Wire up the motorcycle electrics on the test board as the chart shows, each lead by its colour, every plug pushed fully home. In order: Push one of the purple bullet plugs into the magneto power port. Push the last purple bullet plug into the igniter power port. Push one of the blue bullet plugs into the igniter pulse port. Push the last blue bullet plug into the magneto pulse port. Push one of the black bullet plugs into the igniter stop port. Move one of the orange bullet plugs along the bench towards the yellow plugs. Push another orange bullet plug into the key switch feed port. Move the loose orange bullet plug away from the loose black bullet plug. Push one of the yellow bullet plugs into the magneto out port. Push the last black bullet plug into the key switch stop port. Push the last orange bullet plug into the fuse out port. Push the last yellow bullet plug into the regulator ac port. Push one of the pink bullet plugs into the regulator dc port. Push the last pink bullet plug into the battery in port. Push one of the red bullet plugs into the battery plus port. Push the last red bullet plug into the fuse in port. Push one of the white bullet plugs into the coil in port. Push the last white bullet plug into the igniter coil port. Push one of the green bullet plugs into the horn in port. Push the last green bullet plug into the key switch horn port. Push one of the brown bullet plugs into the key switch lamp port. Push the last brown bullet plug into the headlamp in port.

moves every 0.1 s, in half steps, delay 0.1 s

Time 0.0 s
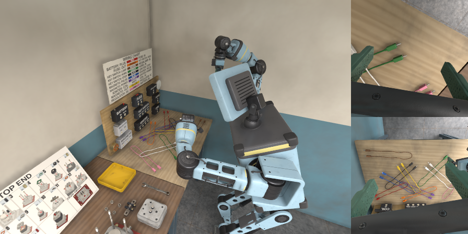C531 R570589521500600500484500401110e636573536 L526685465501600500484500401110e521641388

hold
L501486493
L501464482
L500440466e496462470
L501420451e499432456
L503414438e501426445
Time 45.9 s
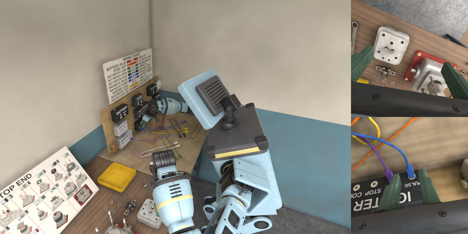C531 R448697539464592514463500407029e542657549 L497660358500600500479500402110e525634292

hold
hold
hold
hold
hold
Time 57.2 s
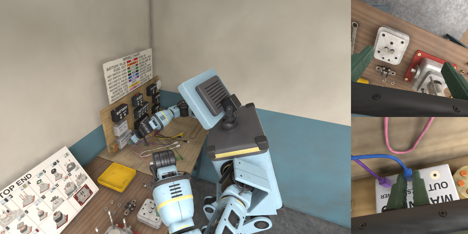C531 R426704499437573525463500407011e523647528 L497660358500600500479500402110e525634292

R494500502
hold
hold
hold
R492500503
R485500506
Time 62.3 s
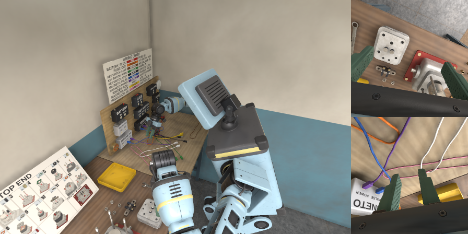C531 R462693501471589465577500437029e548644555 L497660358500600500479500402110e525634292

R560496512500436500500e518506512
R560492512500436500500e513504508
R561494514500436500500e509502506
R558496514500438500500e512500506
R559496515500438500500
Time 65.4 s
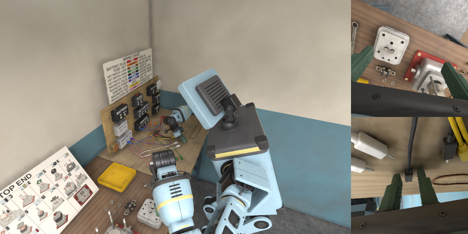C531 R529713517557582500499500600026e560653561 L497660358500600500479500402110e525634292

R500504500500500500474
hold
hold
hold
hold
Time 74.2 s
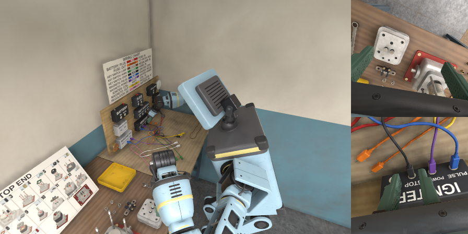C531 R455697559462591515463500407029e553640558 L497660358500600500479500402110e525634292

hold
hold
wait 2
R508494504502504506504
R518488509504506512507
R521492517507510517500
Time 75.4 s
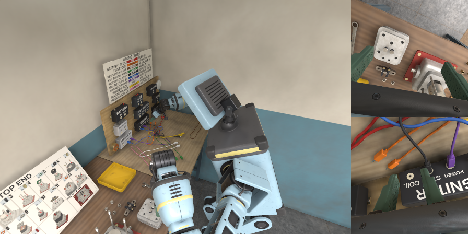C531 R461698567450581529450501413036e564642564 L497660358500600500479500402110e525634292

R498532533509516516500e503512501
R490532528509516513500e492516496
R484530523511514512500
R480530521510512510500
R479526519507510510500
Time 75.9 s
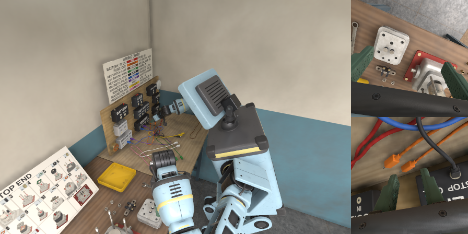C531 R460707575445571545437500422036e564647563 L497660358500600500479500402110e525634292

R481526518505506507500
R486522515
R488514511
R493508505
hold
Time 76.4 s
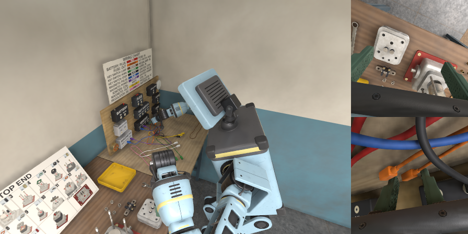C531 R455713579444566550434500425036e559651561 L497660358500600500479500402110e525634292

R498506504500500500500
R498506504500500500464
hold
hold
hold
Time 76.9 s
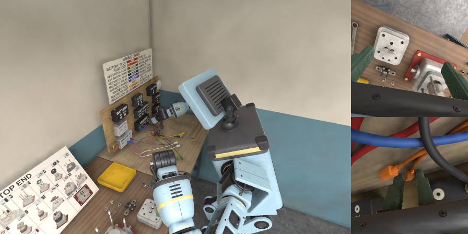C531 R456713580444566551433500426013e559651561 L497660358500600500479500402110e525634292

hold
hold
hold
hold
R512494492
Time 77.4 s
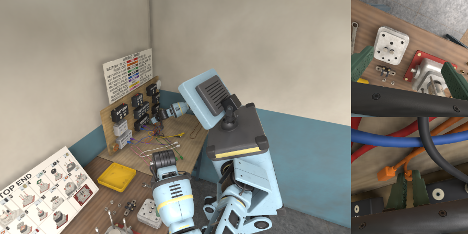C531 R455713580444566551433500426011e559651561 L497660357500600500479500402110e525634292

R526478485499496498500
R533456477500490500500
R532440468500486500500e545470520
R521432456499484498500e537466516
R506430445499480498500
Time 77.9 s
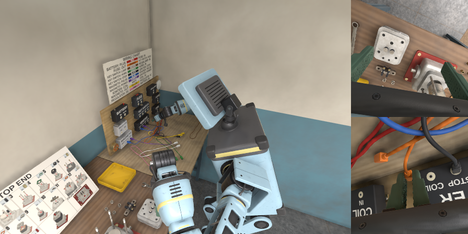C531 R462702574440566546439500421011e567647564 L497660358500600500479500402110e525634292

R489438432499480498500
R474444423500482500500
R468450418500484500500
R466452419500484500500e463478485
R467452423500484500500e461476483
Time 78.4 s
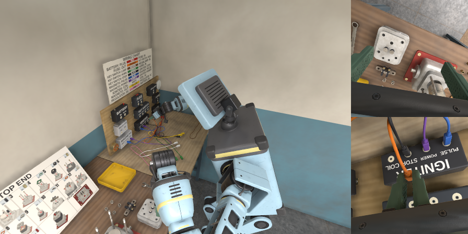C531 R457687554434567535454500411011e566642564 L497660358500600500479500402110e525634292

R471458430500486500500e467480484
R478470447500490500500e474486487
R485476464498494501500
R493492483500496500500
hold
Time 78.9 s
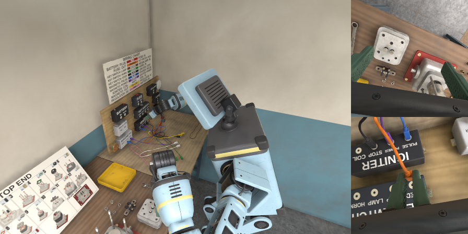C531 R450678540431566528463500407011e557637560 L497660358500600500479500402110e525634292

R500500500500500500500
hold
hold
hold
hold
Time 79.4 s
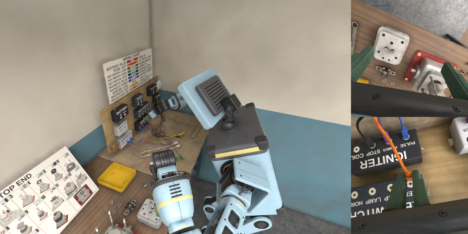C531 R450678539430566528463500407011e557637560 L497660358500600500479500402110e525634292

hold
hold
hold
R523500499
R545500495
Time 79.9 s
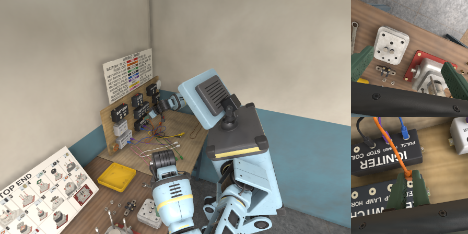C531 R451678539430566528463500407011e557637560 L497660358500600500479500402110e525634292

R566500493
R578500490
R582502489
R584502491e562500520
R584504491e562500516
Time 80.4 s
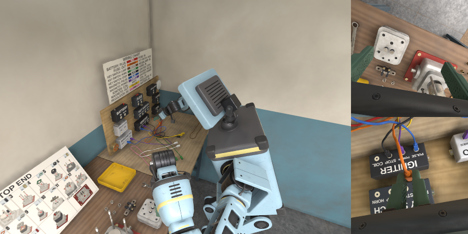C531 R470678537430566528463500407011e570638566 L497660358500600500479500402110e525634292

R580510493
R572528502
R562548508
R540562516
R523572523
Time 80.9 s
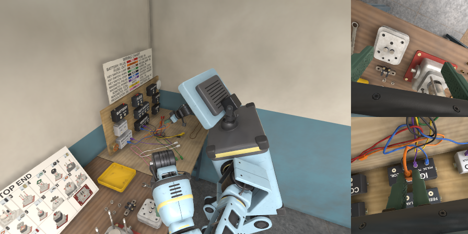C531 R490685537430566528463500407011e588641569 L497660358500600500479500402110e525634292

R514578527
R510578525
R508570519
R505560514
R503546508
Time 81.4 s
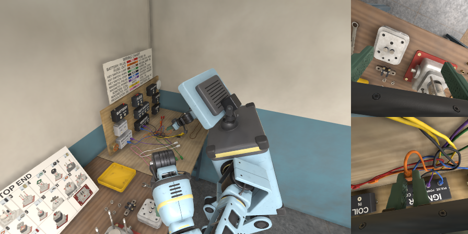C531 R493705543430566528463500407011e593646569 L497660358500600500479500402110e525634292

R501534502500500500521
R500518500
hold
hold
R502496499
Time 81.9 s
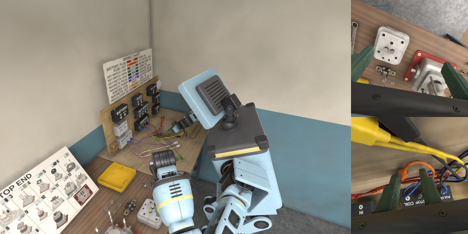C531 R493711544430566528463500407032e592648569 L497660358500600500479500402110e525634292

R503482498
R506466498498500497500
R517456493495500489500
R526456489493500483500
R525464490494500485500
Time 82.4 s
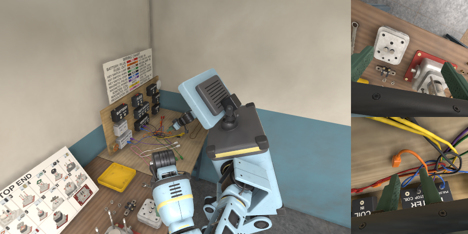C531 R496704543434570526463500407032e595646569 L497660358500600500479500402110e525634292

R519474492496500488500
R509488496
R502496499499500498500
hold
hold
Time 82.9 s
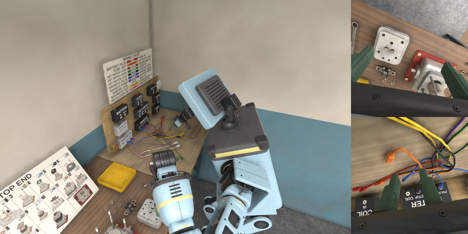C531 R499699541439576524463500407032e597644569 L497660358500600500479500402110e525634292

hold
hold
hold
hold
R492498513499512498500
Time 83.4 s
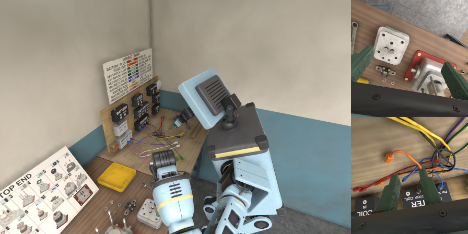C531 R499699541439576524463500407032e597644569 L497660358500600500479500402110e525634292

R483494529498524494500e464488501
R472492541497536492500e447486498
R463488552494546492497
R462490558493552490500
R460488559494554492500
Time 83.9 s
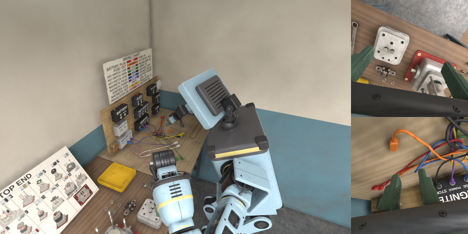C531 R493697552454580538436500423029e587642569 L497660358500600500479500402110e525634292

R461490556493554493500
R461494556491552494500
R463502555491552494500e435490479
R463510555491552494500
R463518552491550497500
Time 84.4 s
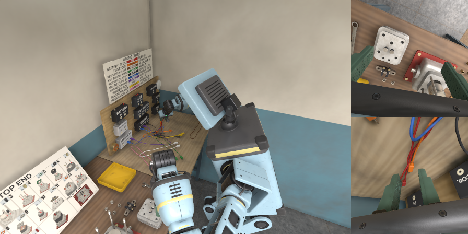C531 R482696567481586547407500463029e568640565 L497660358500600500479500402110e525634292

R468526549492546498500
R476522536494534499500
R484514523497522499500
R492506513498512501500
R498502504
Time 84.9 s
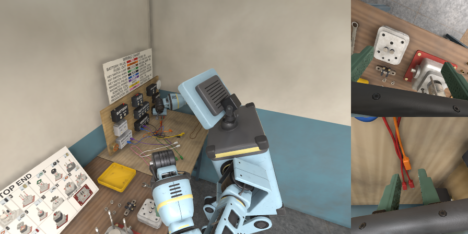C531 R476701577498589545400501496029e554642559 L497660358500600500479500402110e525634292

hold
hold
R496506512504490499497
R492510527507482500495
R491514536508478502500
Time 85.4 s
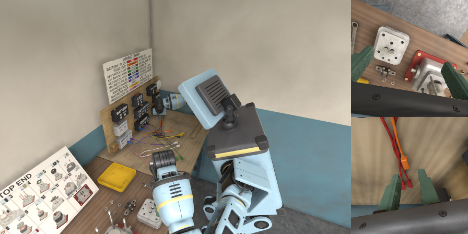C531 R475702579496588547400500492024e554643558 L497660358500600500479500402110e525634292

R490516538509474503500
R488516540512474504500
R488516540512474504496
R491522536509478503500e512504506
R492530530507482503500
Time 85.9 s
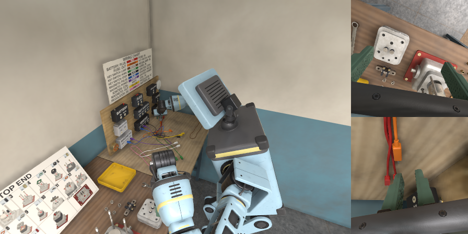C531 R473707589483583553405500469020e557645560 L497660358500600500479500402110e525634292

R492530520
R500530510
R507520503500502500500
R517510500500506500500
R524504500500510500500
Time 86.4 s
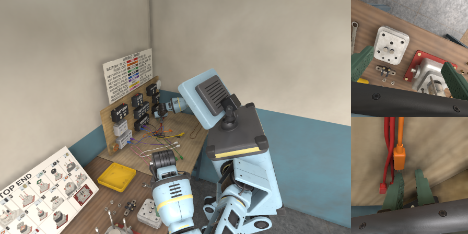C531 R472713593479582554407500464020e558647561 L497660358500600500479500402110e525634292

R526506499500512500500
R522506497499512498500
R515506494499514498500
R509506492499516498500
R505506489499514498500
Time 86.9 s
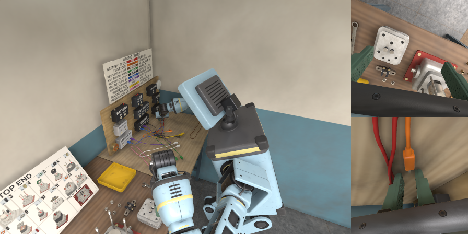C531 R477713593485581556403499474019e560648562 L497660358500600500479500402110e525634292

R503506486496514498500
R503506486496514498500
R501506484497514499500
R501506480497514499500
R501506473497512499500
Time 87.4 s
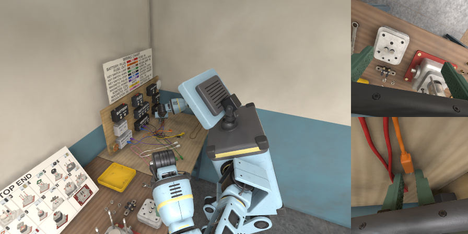C531 R477713591492581558401500487020e557648560 L497660358500600500479500402110e525634292

R499504464497510499500e485496493
R500504458497508499500e485494493
R499504460497506499480
R499504474
R498504487
